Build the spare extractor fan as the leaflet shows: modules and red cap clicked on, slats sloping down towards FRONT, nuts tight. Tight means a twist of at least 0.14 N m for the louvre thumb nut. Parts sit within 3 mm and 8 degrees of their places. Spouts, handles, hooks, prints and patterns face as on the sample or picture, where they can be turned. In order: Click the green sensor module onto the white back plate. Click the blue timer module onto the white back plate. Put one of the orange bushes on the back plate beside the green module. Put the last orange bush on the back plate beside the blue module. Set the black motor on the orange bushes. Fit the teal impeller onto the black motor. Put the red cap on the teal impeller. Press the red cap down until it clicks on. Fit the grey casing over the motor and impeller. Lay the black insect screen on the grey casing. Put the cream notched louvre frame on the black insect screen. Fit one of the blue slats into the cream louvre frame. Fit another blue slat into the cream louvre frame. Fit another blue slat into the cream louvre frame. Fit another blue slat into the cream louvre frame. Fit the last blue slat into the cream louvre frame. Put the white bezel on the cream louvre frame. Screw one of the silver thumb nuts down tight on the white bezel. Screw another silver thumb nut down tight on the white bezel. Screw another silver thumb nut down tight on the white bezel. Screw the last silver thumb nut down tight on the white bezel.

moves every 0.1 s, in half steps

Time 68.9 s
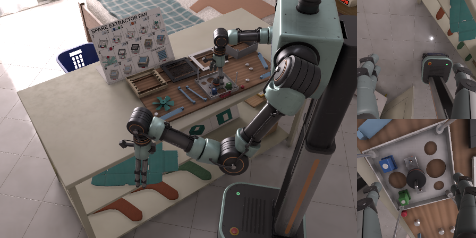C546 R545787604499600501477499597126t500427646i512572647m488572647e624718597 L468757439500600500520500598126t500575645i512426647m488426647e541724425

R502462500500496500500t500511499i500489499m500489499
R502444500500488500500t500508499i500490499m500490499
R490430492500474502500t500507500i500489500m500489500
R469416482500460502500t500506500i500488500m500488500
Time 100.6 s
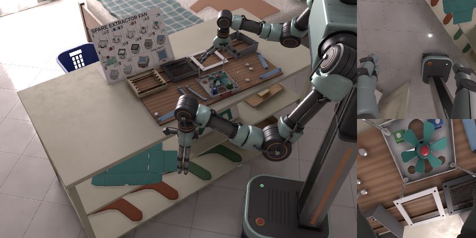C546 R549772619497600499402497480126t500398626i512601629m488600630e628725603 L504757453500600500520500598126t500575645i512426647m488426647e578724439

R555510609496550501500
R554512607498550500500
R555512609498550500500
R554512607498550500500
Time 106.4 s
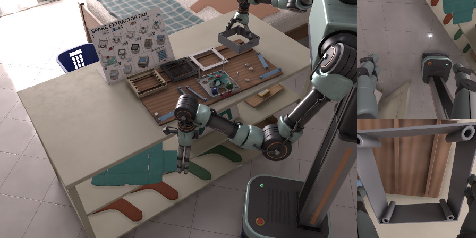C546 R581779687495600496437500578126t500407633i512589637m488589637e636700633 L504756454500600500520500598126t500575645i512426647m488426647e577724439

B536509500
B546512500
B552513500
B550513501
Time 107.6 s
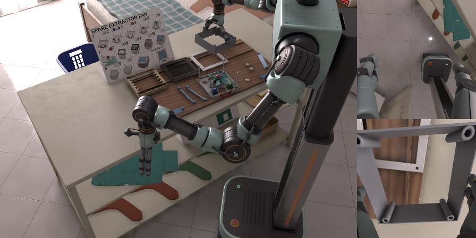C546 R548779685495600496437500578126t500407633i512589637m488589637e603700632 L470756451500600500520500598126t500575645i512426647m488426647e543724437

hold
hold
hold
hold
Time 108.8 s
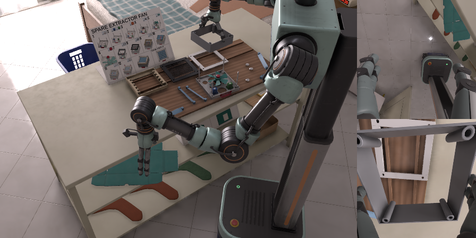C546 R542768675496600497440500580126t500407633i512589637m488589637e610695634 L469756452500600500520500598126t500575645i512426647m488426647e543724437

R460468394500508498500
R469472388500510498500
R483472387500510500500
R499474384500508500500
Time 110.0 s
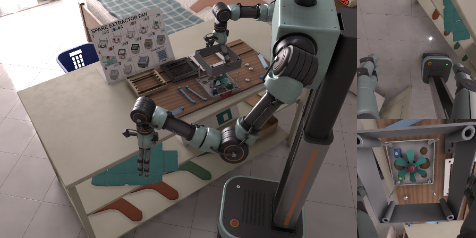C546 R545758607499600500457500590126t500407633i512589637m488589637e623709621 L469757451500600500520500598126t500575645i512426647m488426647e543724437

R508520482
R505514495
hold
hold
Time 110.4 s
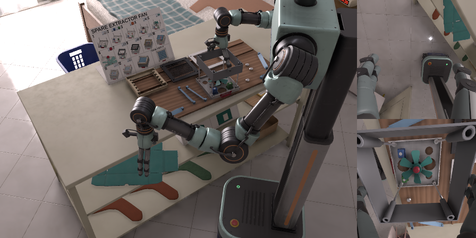C546 R546761605500600500457500590126t500408634i512590637m488589636e624713617 L469757451500600500520500598126t500575645i512426647m488426647e543724437

hold
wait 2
R500496500
R498498500
R500498500
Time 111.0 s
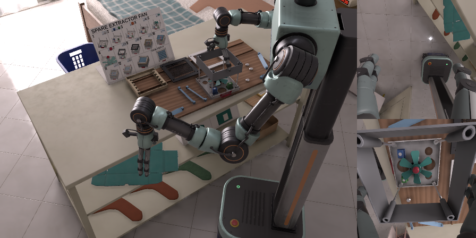C546 R546761605500600500456500590126t500408634i512590637m488589636e624713617 L469757451500600500520500598126t500575645i512426647m488426647e543724437

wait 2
Rt500510506
hold
R503498497502500500500
R503500497
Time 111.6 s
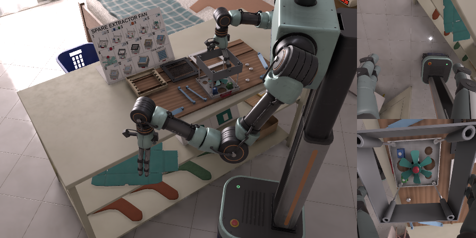C546 R546761605500600500457500590126t500408634i512590637m488589636e624714616 L469757451500600500520500598126t500575645i512426647m488426647e543724437

R503502497
R502504500
R502506500
R502508500
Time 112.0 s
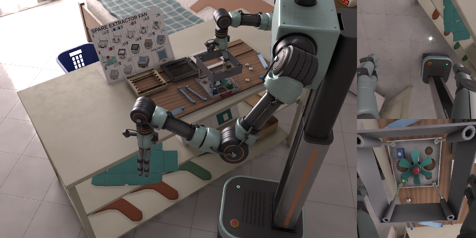C546 R546763605500600501456500590126t500408634i512590637m488589636e624715615 L469757451500600500520500598126t500575645i512426647m488426647e543724437

R502510500
R502510500
R503508497
R503508497
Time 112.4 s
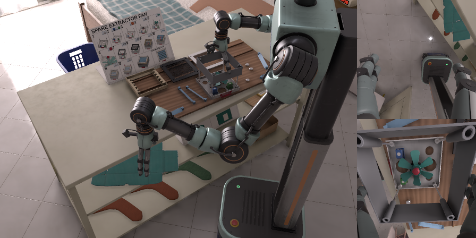C546 R546766605500600501456500590126t500408634i512590637m488589636e625716613 L469757451500600500520500598126t500575645i512426647m488426647e543724437

R502506500
R502502500
hold
hold
R502506500
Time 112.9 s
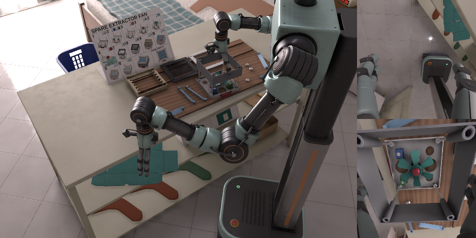C546 R546767605500600501456500590126t500408634i512590637m488589636e625717612 L469757451500600500520500598126t500575645i512426647m488426647e543724437

R502516500
R502530498
R502540498
R502544500t500510505i500491504m500490505
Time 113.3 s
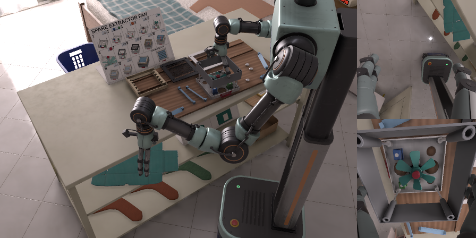C546 R546772605500600500456500590126t500408634i512590637m488589636e625720607 L469757451500600500520500598126t500575645i512426647m488426647e543724437

R502546500
R502544500
R502540498
R502526498500500500500
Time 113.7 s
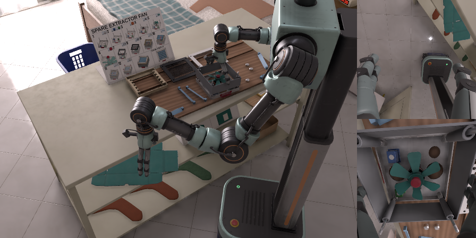C546 R546782605500600500456500590126t500407633i512589637m488589637e625724600 L469757451500600500520500598126t500575645i512426647m488426647e543724437

R502514500
R502504500
R502500500
hold
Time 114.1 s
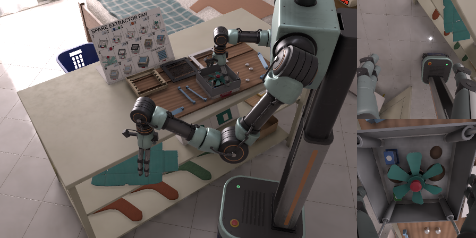C546 R546786605501600500456500590126t500407633i512589637m488589637e625725599 L469757451500600500520500598126t500575645i512426647m488426647e543724437

hold
R502498500t500505503i500496502m500496502
Rt500499500i500500501m500500501
Rt500498499i500502499m500502499
Rt500497497i500503498m500503498
Ri500503498m500503498
hold
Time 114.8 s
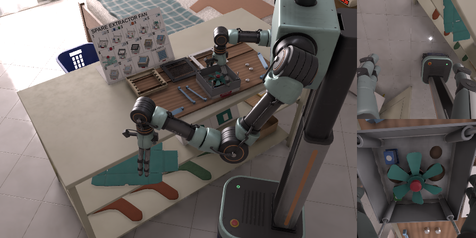C546 R546786605501600500456500590126t500404630i512592635m488593635e625725599 L469757451500600500520500598126t500575645i512426647m488426647e543724437

Ri500504497m500505497
Rt500499500i500504498
R500494500t500497497i500507496m500506496
R497484503t500497497m500505497
R486476509
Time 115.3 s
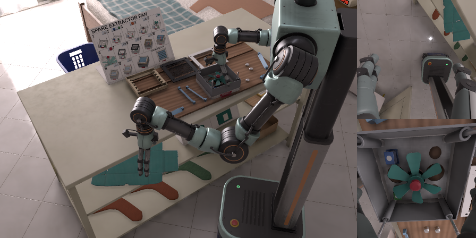C546 R546785605501600500457500590126t500402629i512598631m488597632e625724600 L469757451500600500520500598126t500575645i512426647m488426647e543724437

R469470519
R452468531t500499500
R432468544500498500500
R420472553
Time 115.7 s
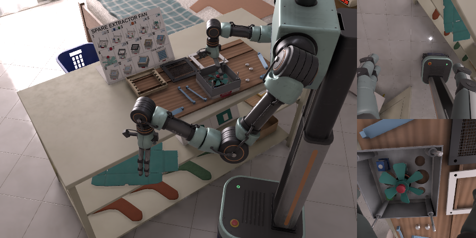C546 R537779610501600500456500590126t500400627i512600630m488600630e614724604 L469757451500600500520500598126t500575645i512426647m488426647e543724437

R414474556500498500500
R413478558
R412482556500498502500
R410492557
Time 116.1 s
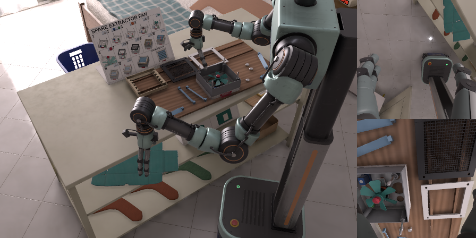C546 R516774624501600499455501589126t500400627i512600630m488600630e592723605 L469757451500600500520500598126t500575645i512426647m488426647e543724437

R412506556
R421530550502498502500
R441558540
R466572524502498502500
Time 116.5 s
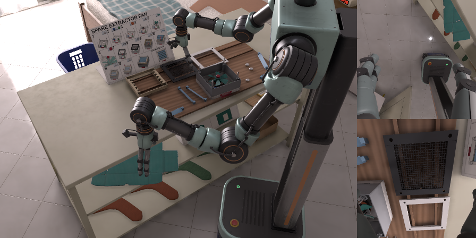C546 R499780635501600499454501589126t500400627i512600630m488600630e572717604 L469757451500600500520500598126t500575645i512426647m488426647e543724437

R488570509
R500556500
R504538499500500502500
R504520499
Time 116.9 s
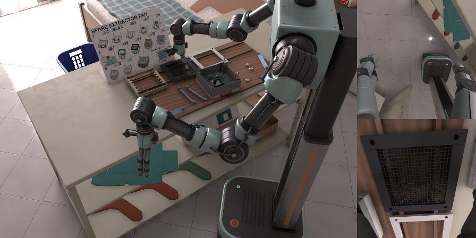C546 R497793636500600500453501588126t500400627i512600630m488600630e566714601 L469757451500600500520500598126t500575645i512426647m488426647e543724437

hold
hold
hold
R504504499 L502498500
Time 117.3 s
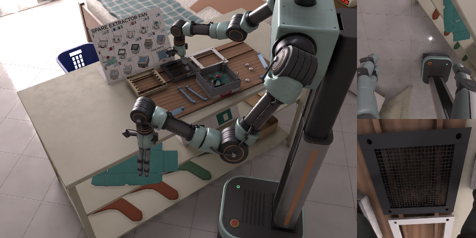C546 R497794636500600500453500588126t500400627i512600630m488600630e566715601 L469757451500600500520500598126t500575645i512426647m488426647e543724437

R502512500
R502518498
R502522498
R504520499
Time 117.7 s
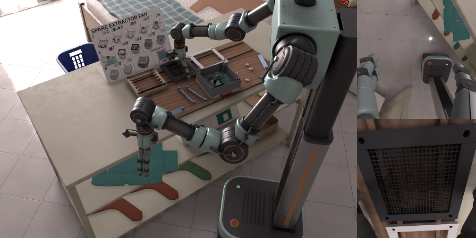C546 R497799636500600500453500588126t500400627i512600630m488600630e564713601 L469757451500600500520500598126t500575645i512426647m488426647e543724437

R502512500
hold
hold
hold
Rt500505504i500494503m500495503
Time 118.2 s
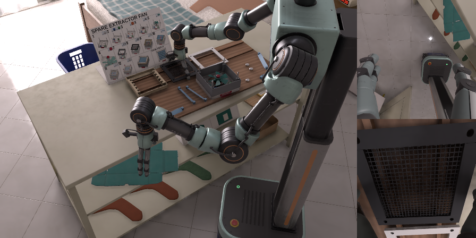C546 R497800636500600500453500588126t500400627i512600630m488600630e562713601 L469757451500600500520500598126t500575645i512426647m488426647e543724437

hold
Rt500505504i500494503m500495503
Rt500505504i500495504m500495503
Rt500504504i500494504m500495503
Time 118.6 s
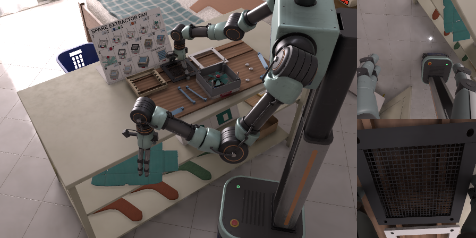C546 R497800636500600500453500588126t500406632i512592635m488594634e562713601 L469757451500600500520500598126t500575645i512426647m488426647e543724437

Rt500504504m500495503
Rt500499499i500502498m500496502
Rm500496503
Rt500505503i500496502m500497501
Rt500510507i500492505m500495503
